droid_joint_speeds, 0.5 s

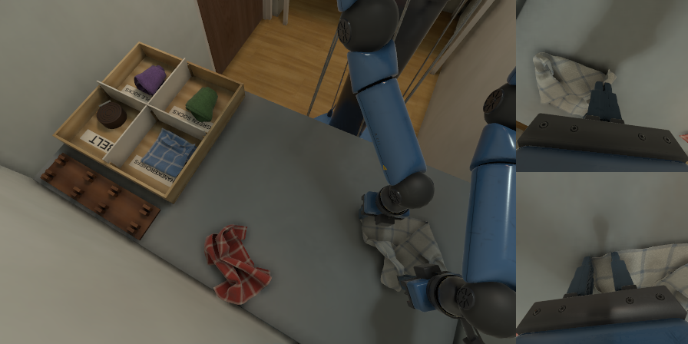R joints -52 31 35 0 -66 31, 388 171 13, 0 -1 -100, -36 93 -1, 32. L joints 11 19 67 4 -93 -149, 520 284 82, -10 -8 -99, 66 -75 0, 2. Torso joints 786. Base. Camera 664 9 731, -30 -22 -93, -50 86 -4

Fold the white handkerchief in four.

[-0.01, 0.04, -0.08, 0.00, 0.05, 0.01, 0.77, 0.00, 0.00, -0.01, 0.00, 0.00, 0.00, 1.00, 0.000, 0.000, 0.000, 0.000]
